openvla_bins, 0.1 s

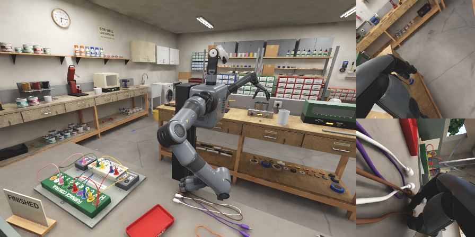R 32 368 848, -43 48 76, -90 -12 -43, 4, tips 14 32 123, 25 62 125, 6 44 75, -13 40 67. L 751 -184 1462, -2 95 32, -88 -16 44, 96, tips 17 13 122, 29 -106 123, 6 -107 125, -18 -107 121. Base. Camera 634, 2 -95 -32

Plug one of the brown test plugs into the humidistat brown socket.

128 128 128 128 128 128 1 129 133 126 128 124 126 128 128 127 128 128 128 128 128 128 128 128 128 255 128 128 128 128 128 128 128 128 128 128 128 128 128 128 128
